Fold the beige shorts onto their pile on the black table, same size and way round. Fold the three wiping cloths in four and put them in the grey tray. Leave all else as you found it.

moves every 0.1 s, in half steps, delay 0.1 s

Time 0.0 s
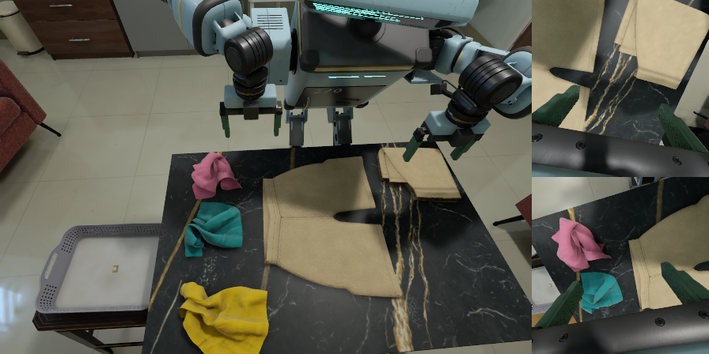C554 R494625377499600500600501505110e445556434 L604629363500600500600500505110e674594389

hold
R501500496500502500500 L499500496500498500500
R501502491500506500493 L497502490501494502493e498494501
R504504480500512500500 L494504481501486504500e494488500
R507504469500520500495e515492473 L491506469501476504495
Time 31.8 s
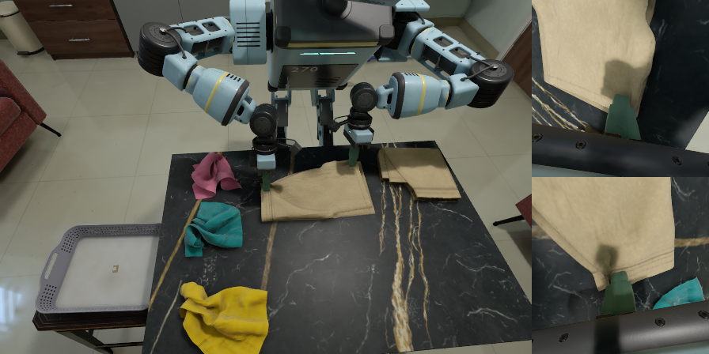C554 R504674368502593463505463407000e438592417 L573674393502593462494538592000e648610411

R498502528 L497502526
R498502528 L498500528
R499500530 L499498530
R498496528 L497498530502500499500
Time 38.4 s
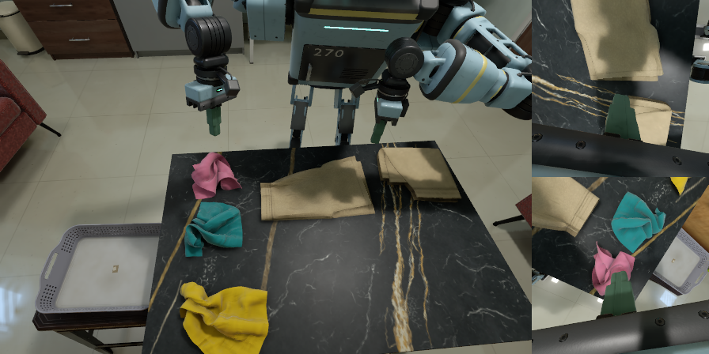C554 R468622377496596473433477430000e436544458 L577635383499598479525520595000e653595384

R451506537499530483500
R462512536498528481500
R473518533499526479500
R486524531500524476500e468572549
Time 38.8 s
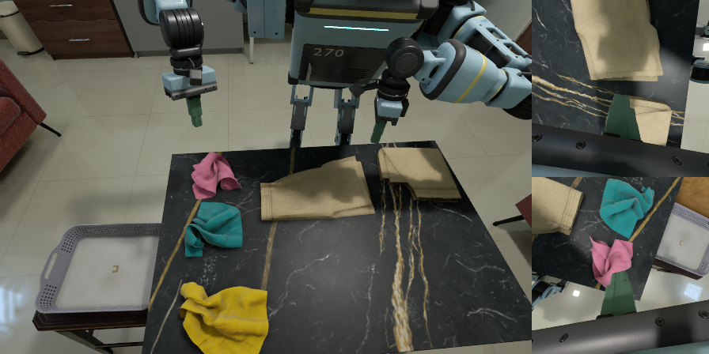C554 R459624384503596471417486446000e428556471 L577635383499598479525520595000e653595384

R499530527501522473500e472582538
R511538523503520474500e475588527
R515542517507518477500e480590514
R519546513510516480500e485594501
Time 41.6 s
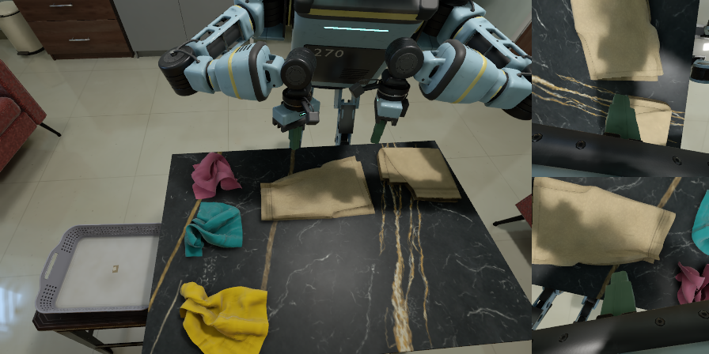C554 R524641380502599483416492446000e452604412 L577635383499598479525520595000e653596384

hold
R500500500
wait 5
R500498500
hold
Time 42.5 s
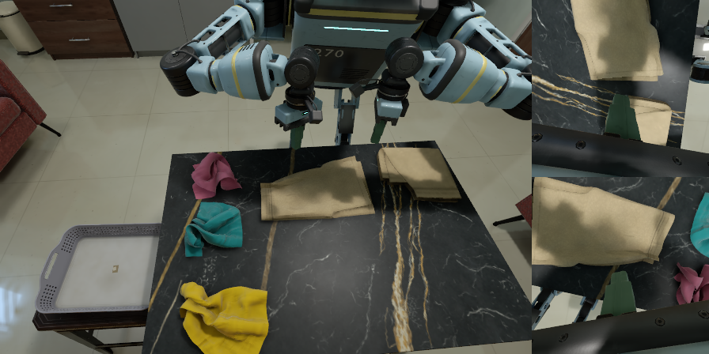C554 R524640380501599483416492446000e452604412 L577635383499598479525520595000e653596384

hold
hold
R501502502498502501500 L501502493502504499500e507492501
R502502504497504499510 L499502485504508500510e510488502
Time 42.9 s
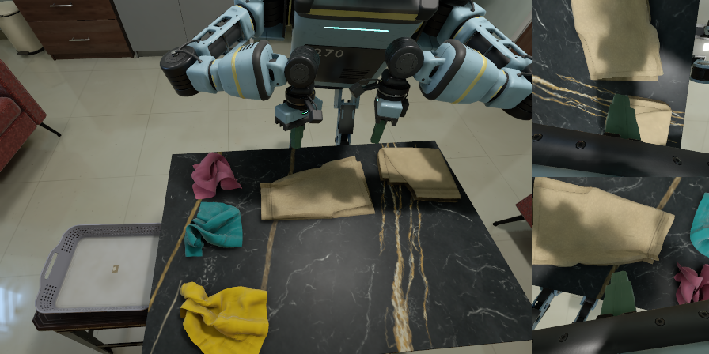C554 R524640380501598482416491446000e452604412 L577635382499598480526520594000e654595384

R505504506496508497509 L500504471509516500509e512494503
R506506508496512495511 L498510463513524500514
R506508508494514496500 L495512458513526500500
R508510507494514496509 L495512456513528500512
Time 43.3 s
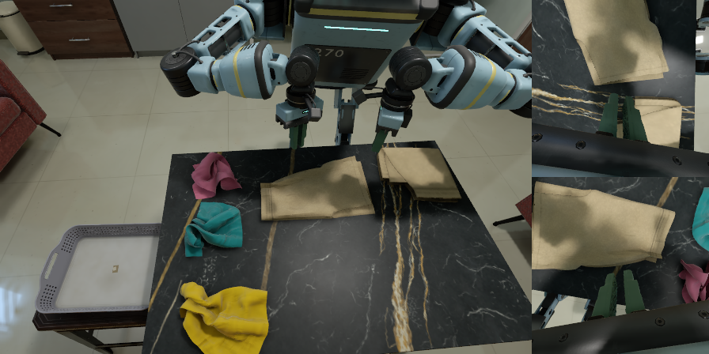C554 R526641382502598479412492453014e452605413 L577637375496599488541512591014e655595384

R511512508494514496500 L492514460513528500500
R512512507494514496506 L490516460515528499506
R514514507494514496500 L487516464515528499500
R514516507494514496506 L486518467513528500506
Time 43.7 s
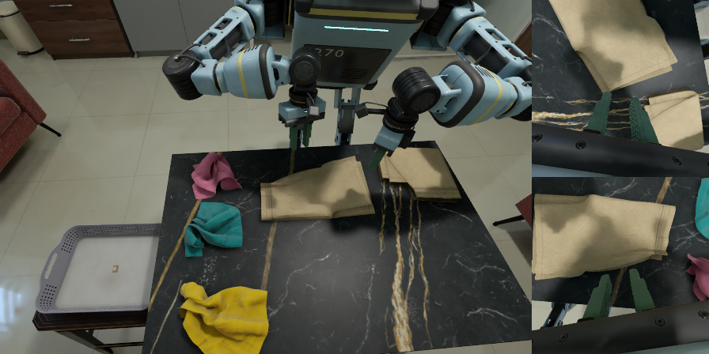C554 R528644383502596474407492463027e453608412 L575640366495600501559502581027e652597383

R514516507494514496500 L485520469513528500500
R515516504494514496507e509508496 L485520474515528499507
R517516503494514496500 L483520477515528499500
R517516503494514496505 L482522480513528500505
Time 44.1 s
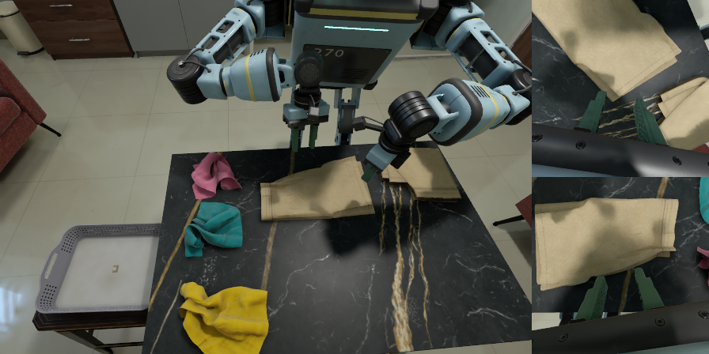C554 R532647384502595469404493474040e455610411 L571644360497599513574494567040e644599382

R519518502494514496500 L482522482512528503500
R518520500496514495505 L482522484512530503505
R520522499496510495500 L476524487509530505500
R521522499496508497504 L472526489508530507504
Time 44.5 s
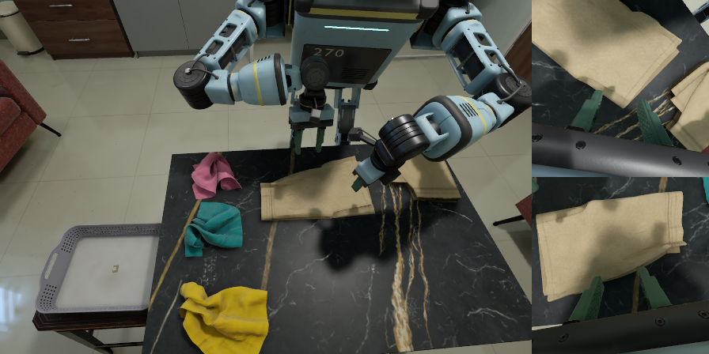C554 R536652385502594465402496483050e459614410 L567649357498597522587491548050e636601381

R524524500496508497500 L470528488506530508500
R527528501496508497505 L466532489506530508505
R529528501498508496500 L463534491506528508500
R529530501498508496504 L461536492504528509504
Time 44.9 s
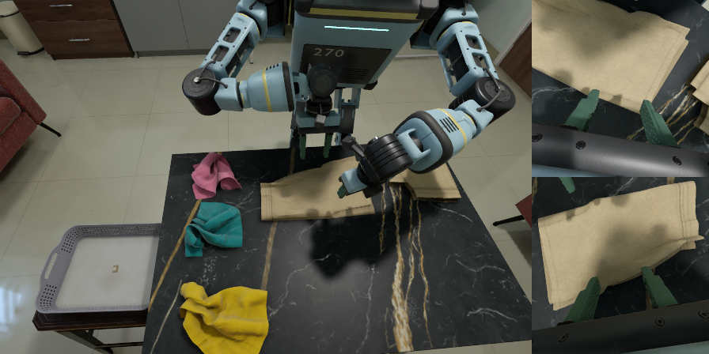C554 R541657385502593463401497489059e464619408 L560656355498596528596494527059e625604382

R529530501496508497500 L459536493504528509500
R529528500496506497500 L460534495506528508500
R522522500498504496500 L470526497504520505500
R513514500 L481516498502512504500
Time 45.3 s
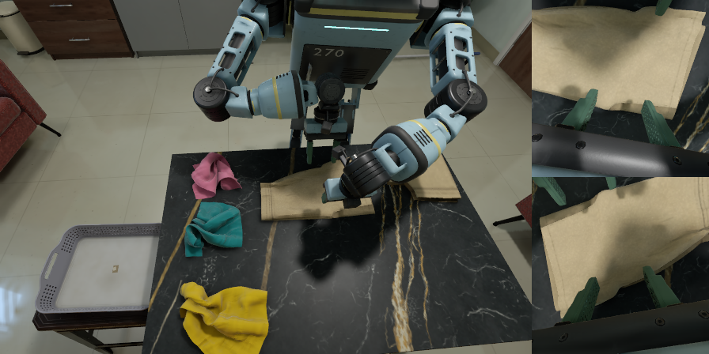C554 R547663385502592461400499494063e470623408 L552663353498595533600499509063e613606384

R507506501500502500500 L491508500499506503500
hold
hold
hold
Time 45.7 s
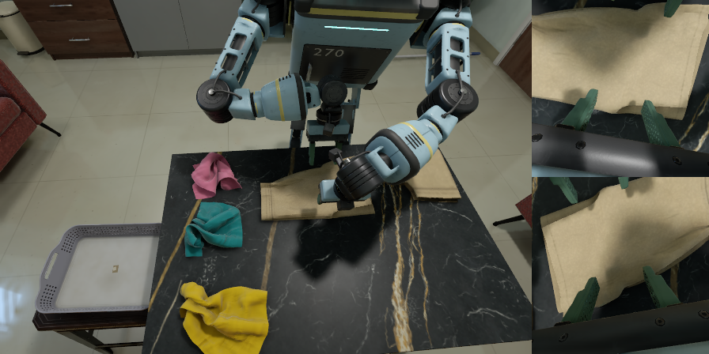C554 R548664385501592461400499495063e471624408 L550664353498595532600500506063e611606384

R500506500 L500504500
R500512500 L500510500
R501520502 L501518502502500499500
R499528503499500498500 L500524504
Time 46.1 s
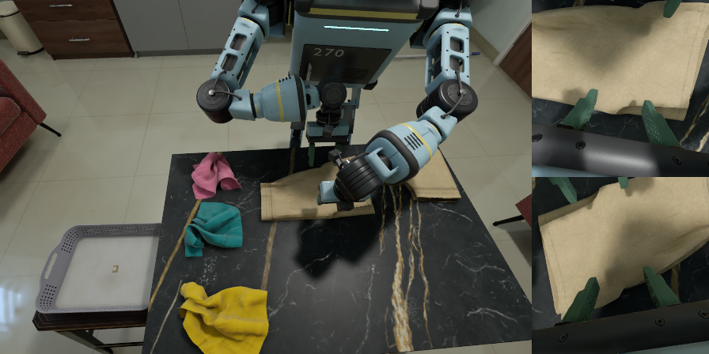C554 R548666385501592461400499495063e471625408 L550666354498594533600500506063e611607385

R499532503 L501530506503500501500
R499530503 L499528507
R501522502500498500500 L500522504502500499500
R501514502 L501512502
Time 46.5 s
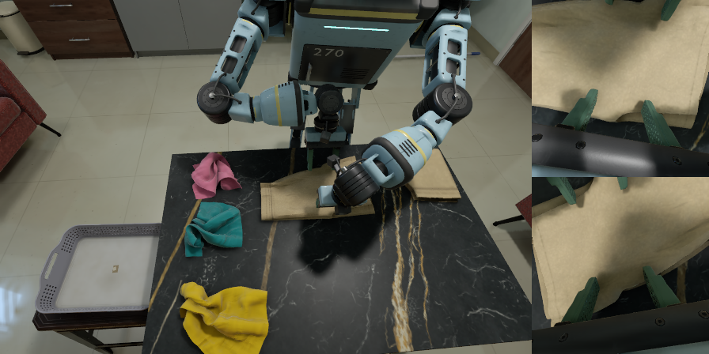C554 R548672386502592461400500494063e470628410 L551672355498594534600500506063e610610386

L501506502
hold
hold
hold
R499504498 L498504501
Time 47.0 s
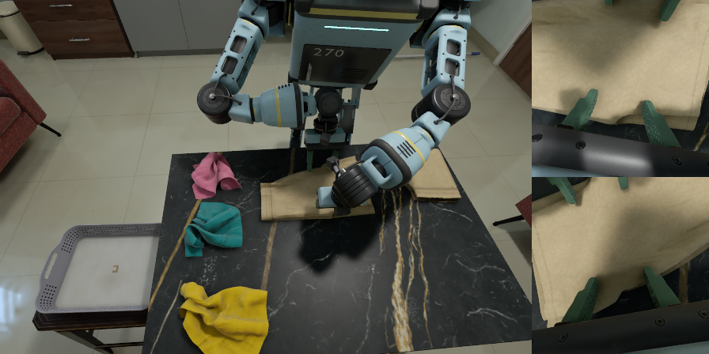C554 R548673386502592461400500494063e470628411 L551673355498594534600500506063e610611386

R501506497 L499508503
R501506497 L499508503
R501506497 L499508503
R499506498 L499508503
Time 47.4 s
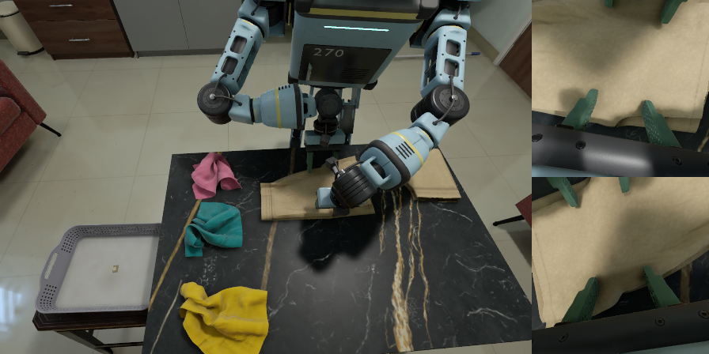C554 R548674385503592461400500494063e470629411 L550674355498594534600500506063e610611386

R499508498 L500508504
R501506497 L502508504
R501506497 L501508502
R500506496 L501508502
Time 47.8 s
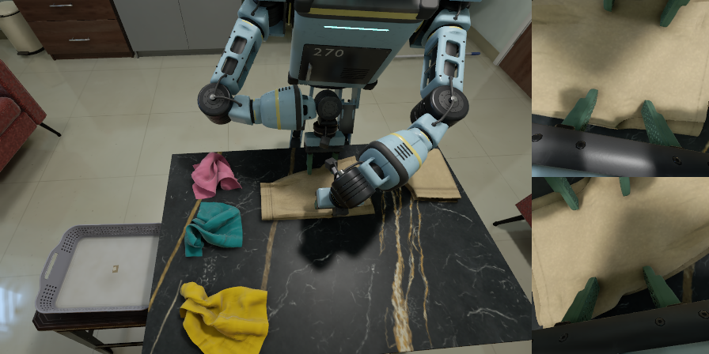C554 R548676385502592461400500494063e470629411 L550676356498594534600500506063e610612386

R498506496 L499510503
R499504498
L501508502
hold
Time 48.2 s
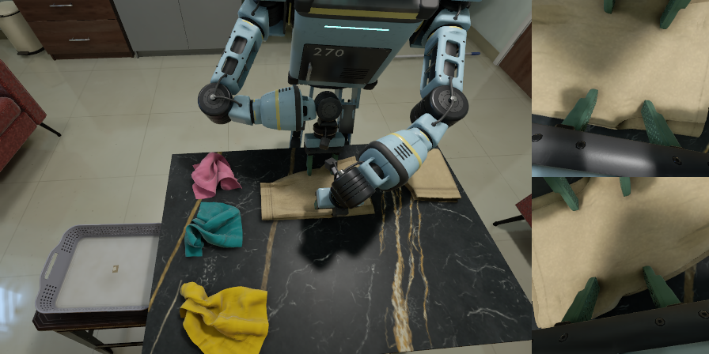C554 R548676385502592461400500494063e470630411 L550676356498594534600500506063e610612386

hold
R501504497500500500492 L501508502502500499493
hold
R499504498
R499506498
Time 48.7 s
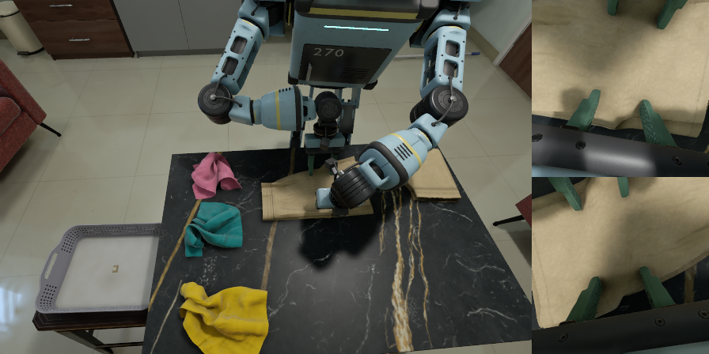C554 R548676384502592461400500494055e470630411 L550676356498594534600500506056e610612386

R499506498500500500493 L501508502499500498492
R499506498
L503508501
R499508498
R499508498502500499493 L503508501502500499493
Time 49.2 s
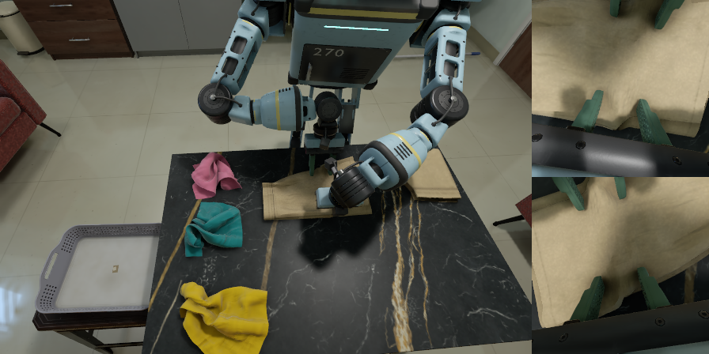C554 R548677384502592460400500494048e470630411 L550676356498594534600500506048e610612386

hold
hold
L503510501
R500508500500500500492 L503510501500500500492
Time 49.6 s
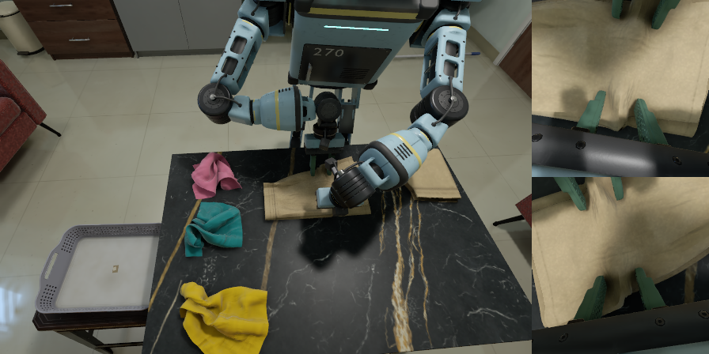C554 R548677384503592461400500494042e470630411 L550676356498594534600500506042e610613386

hold
L502508499
L502508499501500497500
R500508500502500499492 L503510501501500497493
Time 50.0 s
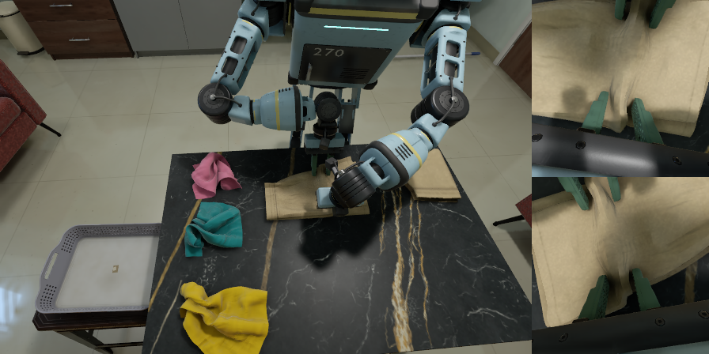C554 R548677384503592460400500494034e470630411 L550676356498594534600500506034e610613386

hold
L502508499
R499508498501500502500
R499508498501500502493 L503510501500500500492
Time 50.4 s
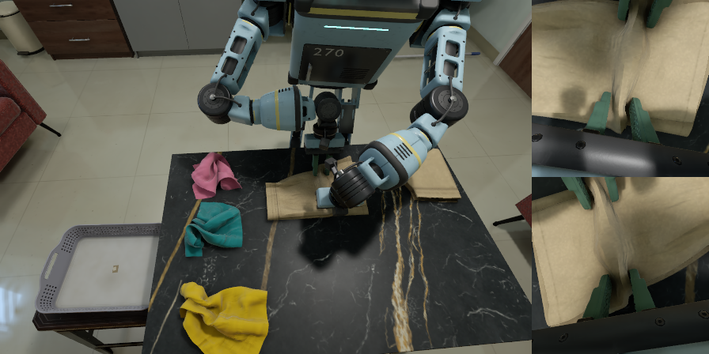C554 R548677384503592460400500494027e470630411 L550676356498594534600500506028e610612386

hold
L502508499
hold
R500510500500500500490 L502510499501500497492
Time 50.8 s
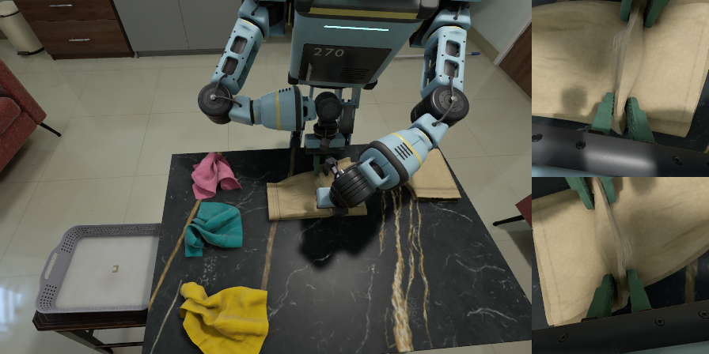C554 R548677384503592460400500494021e470630411 L550676356498594534600500506021e610612386

R500510500500500500490
R498508501 L500510500500500500500
hold
R500510500503500501494 L502508499500500500493
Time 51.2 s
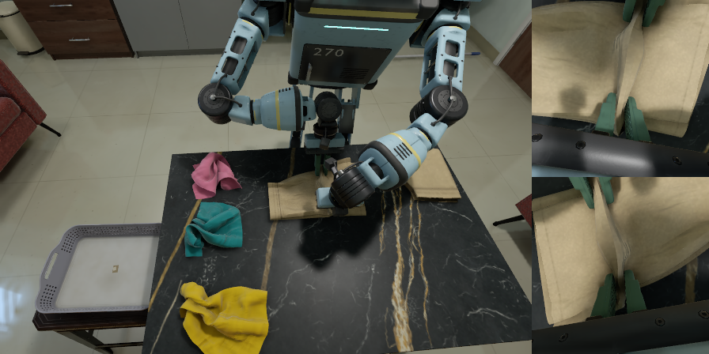C554 R548676384503592460400500494014e470630411 L550676356498594534600500506014e610612386

hold
L500510500
R498510501
R498508501502500499494 L501510502500500500495
L502508499500500500495
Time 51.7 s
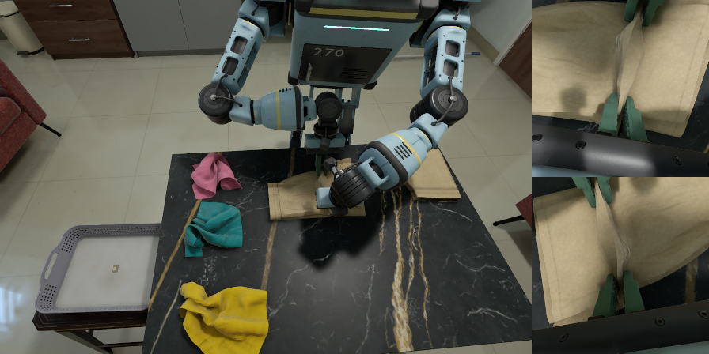C554 R548676384503592460400500494008e470630411 L550676356498594534600500506008e610612386

R497510499
L501510502
hold
R498510501 L502508499
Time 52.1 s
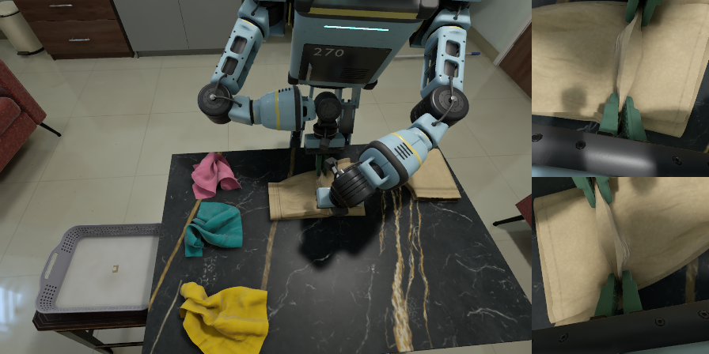C554 R548676384503592460400501494008e470630411 L550676356498594534600500506008e610612386

hold
hold
R498504501 L502504499
R498498501 L500498500
R498488501 L500488500
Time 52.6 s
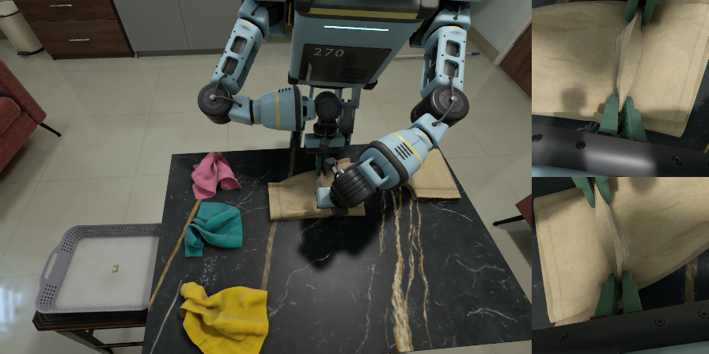C554 R548676384503592461400501494007e470630411 L550675356498594534600500506008e610612386

R500478500 L503478501
R500470500 L501470502
R500466500 L500468500
R500466500 L500468500
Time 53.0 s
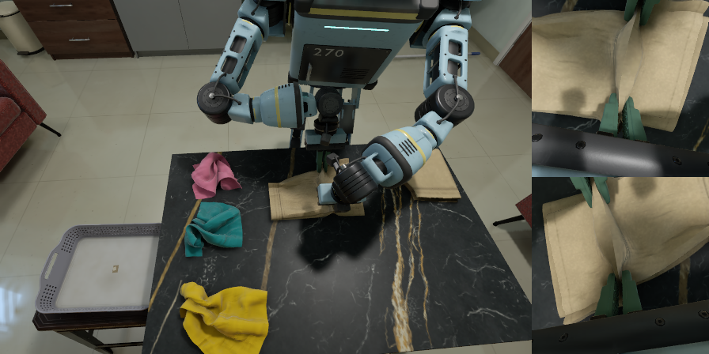C554 R548670384503592461400501494007e470627410 L550670357498594534600500506008e612610385

R500468500 L500468500
R500468500 L500468500
R500468500 L500470500
R500468500 L500470500
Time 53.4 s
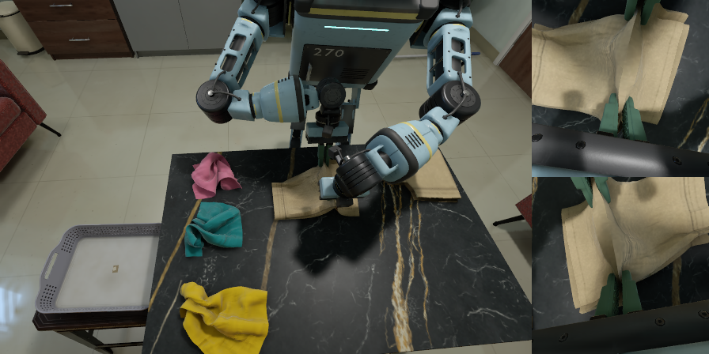C554 R548663384503592461400500494007e470625408 L550663356498594534600500506008e613607384

R500470500e501470484 L500472500
R500478500e499464483 L500478500
R500486500e498470487 L500486500
R500494500
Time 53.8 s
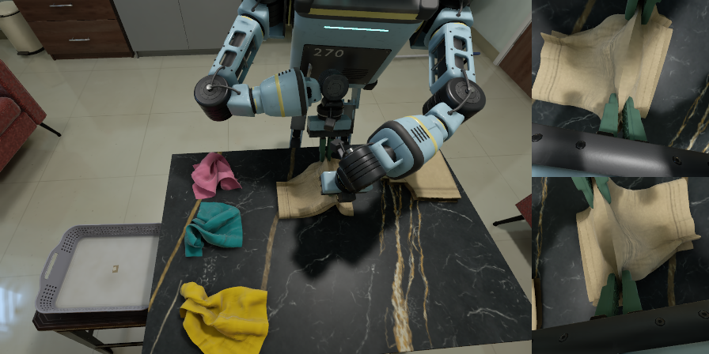C554 R548658384503592461400500494007e470619405 L550658356498594534600500506008e614604383

hold
hold
hold
R500488500 L500488500
R500474500 L500474500
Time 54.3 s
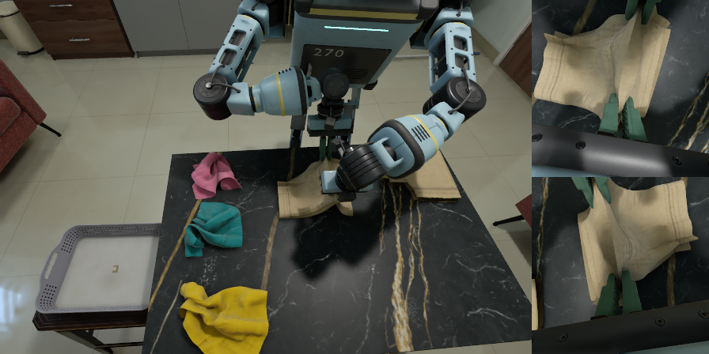C554 R548657384503592461400500494007e470618405 L550657356498594534600500506008e614604383

R500452500e500452482 L500452500
R501436502e500432478 L500438500
R502428499e500420478 L501428497
R501430497500498500500e501426484 L500430496
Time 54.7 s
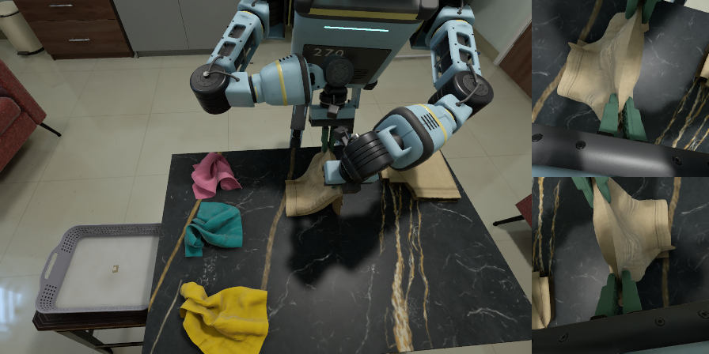C554 R548645384503592461400501494007e471605401 L550645356498594534600500506008e614598382

R501438497e499434489 L500438496e495460498
R500444496e499436494 L500444496e497456499
R501454493500494500500e495452498 L500454496500494500500e502464499
R500464491500486500500e488470503 L501464493502486499500
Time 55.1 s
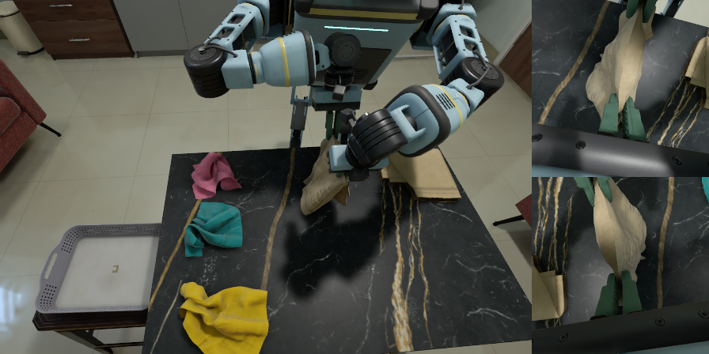C554 R548633383503592461400500492007e470592399 L550633355498594534600500507008e614589382

R498468487500482500500 L506468488502482499500
R495468485500480500500 L509470487500480500500
R492470479500478500500 L515472484500476500500
R493472477500478500500 L516474482500476500500
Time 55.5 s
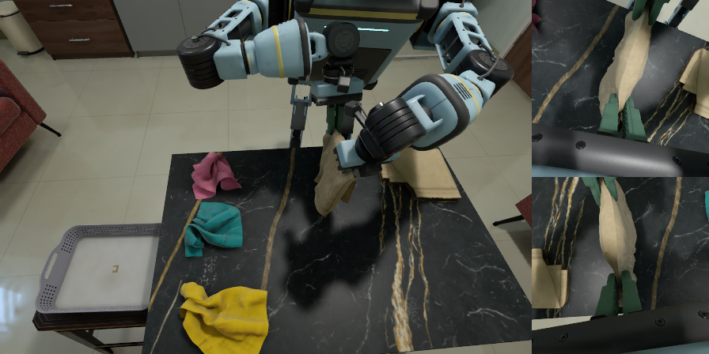C554 R547626379509592462403500477007e466589401 L552626352493594534597499522008e616586381

R492476473499478498500 L517476479500478500500
R491478471499478498500 L517480481500478500500
R489484472500478500500 L517484481500478500500
R492488473498478501500 L517486481500478500500
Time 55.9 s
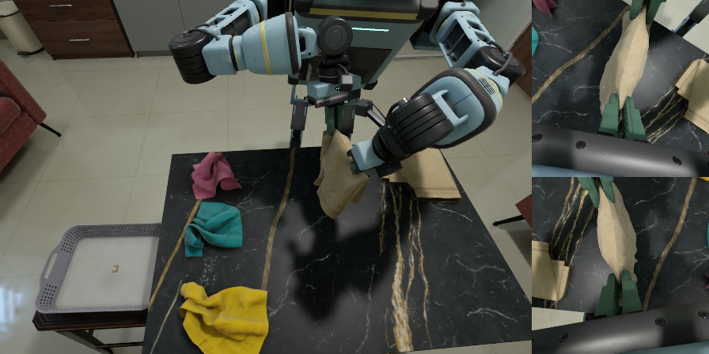C554 R545622373515592464408500462007e462588403 L556622348487594532593499538008e620584381

R493492472497478499500 L516490482498476501500
R494494474497478499500 L513492485498476501500
R493496477498478501500 L512494488498478501500
R492498475496478502500e491516504 L511494486496478502500
